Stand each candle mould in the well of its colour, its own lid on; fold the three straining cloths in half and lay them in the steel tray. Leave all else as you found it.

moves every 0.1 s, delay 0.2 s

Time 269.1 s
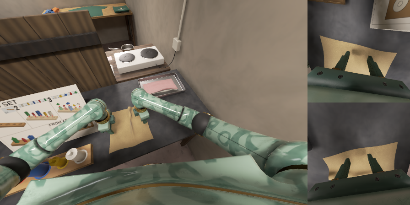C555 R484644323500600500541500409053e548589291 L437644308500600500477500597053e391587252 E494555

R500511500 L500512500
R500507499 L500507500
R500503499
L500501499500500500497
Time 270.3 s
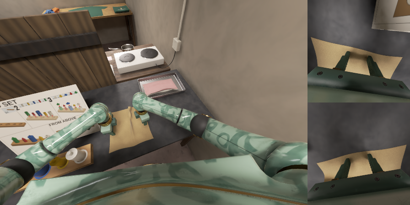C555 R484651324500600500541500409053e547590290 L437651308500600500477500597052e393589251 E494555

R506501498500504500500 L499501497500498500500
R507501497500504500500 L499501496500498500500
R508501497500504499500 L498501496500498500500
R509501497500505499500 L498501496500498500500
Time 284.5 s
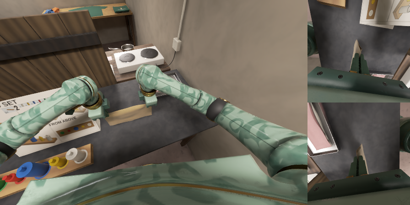C555 R495609329496599513528514405003e561579301 L441610314497599513473487595003e386572266 E494555

R523493529508500502500 L524493528508499502500e527507521
R523494529507499502500 L524493528508500502500e527505520
R523494530507499502500 L523493529508500502500e527503518
R522494531508500502500 L522494530508499502500e527503517
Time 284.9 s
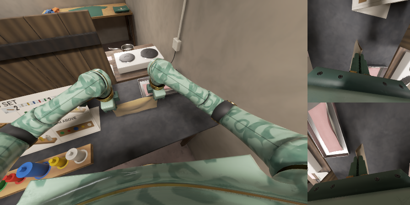C555 R504607341493597523527524407003e567581299 L450607325493597522472477593003e396574275 E494555

R521494532508500502500 L521494531508499502500e527503515
R520495532508500502500 L521495531508500502500
R519495533508500503500 L520495532508500502500
R519497533507500503500 L519496532507500502500
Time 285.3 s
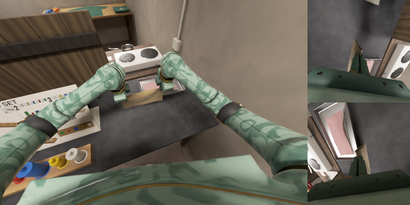C555 R513605354490594533527534410003e573581299 L460605338490594532472467590003e407575283 E494555

R518497533507500502500 L518497532507500501500
R516497534507500502500 L517498533507500501500
R515498534507499502500 L516498534508500502500
R516498534508499502500 L516498534508500502500
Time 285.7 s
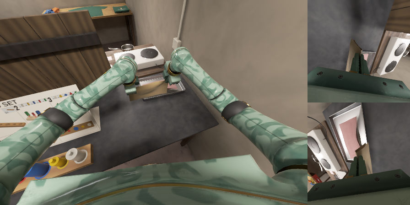C555 R521603368487590542526544414003e577579299 L468603352487590541474457587003e419574289 E494555

R516498534508500502500 L516498533507500502500
R515498533507500502500 L516498532507500501500
R512498528506500502500 L514499528506500501500
R510498522505500502500 L510498522505500501500
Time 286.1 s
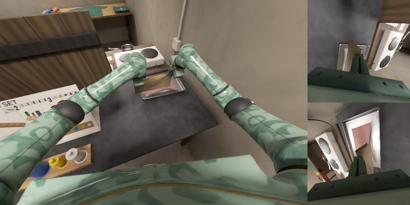C555 R528603383484585550526553419003e579576300 L475603366484586549475448582003e429570294 E494555

R507499515 L507498515504500501500
R504499510502500501500 L504499510503500500500
R501498505 L502500505
hold
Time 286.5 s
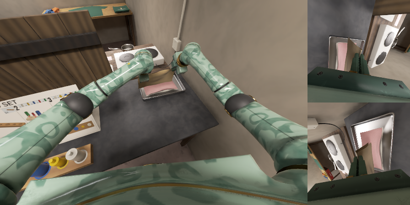C555 R533603393482581555525558422003e579573302 L480602376482582554476443578003e437566297 E494555

L500499500
hold
hold
hold
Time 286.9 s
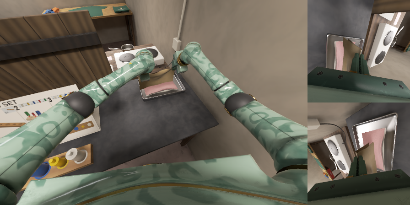C555 R533602395482581556525559423003e579573303 L480602378482581556475442577003e438565297 E494555

hold
hold
B503500499
B508501497
B513501496
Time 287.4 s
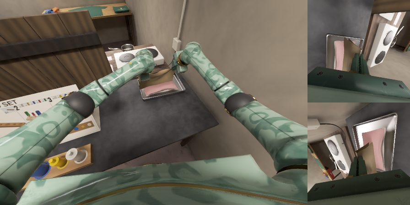C555 R533602394482581556525559423003e579573303 L480602378482581556475442577003e438565297 E494555

R500501501 B516502495
B519502494
B521502493
B522502493
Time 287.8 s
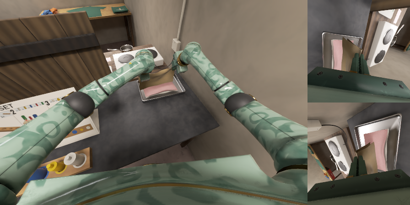C555 R533602394482581556525559423003e579573303 L480602378482581556475442577003e438565297 E494555

B521502493
B521502493
B519502494
L500499499 B516501495
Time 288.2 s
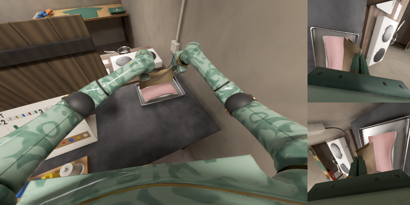C555 R533603394482581556525559423003e579573302 L480603378482581556475442577003e438565297 E494555

B512501496
B507501497
hold
hold
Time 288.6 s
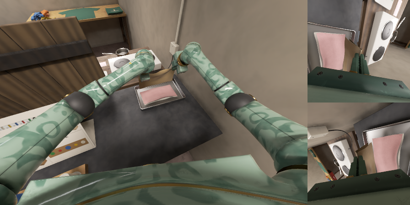C555 R533603394482581556525559423003e579573302 L480603378482581556475442577003e438565297 E494555

hold
hold
hold
hold
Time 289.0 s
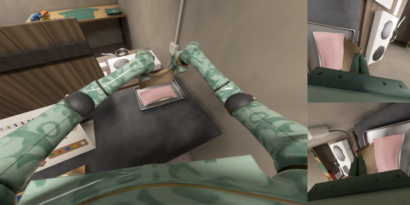C555 R533602395482581556525559423003e579573303 L480602378482581556475442577003e438565298 E494555

hold
hold
hold
hold
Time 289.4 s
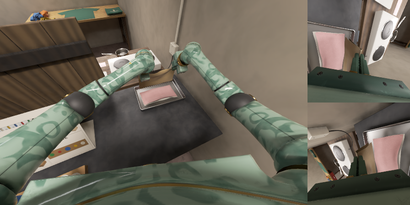C555 R533602394482581556525559423003e579573303 L480602378482581556475442577003e438565297 E494555

hold
hold
hold
hold
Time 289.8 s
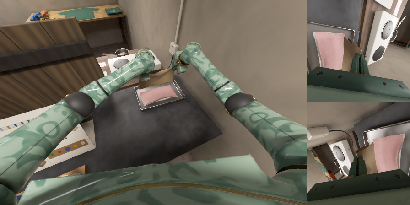C555 R533602394482581556525559423003e579573303 L480602378482581556475442577003e438565297 E494555

hold
hold
hold
hold
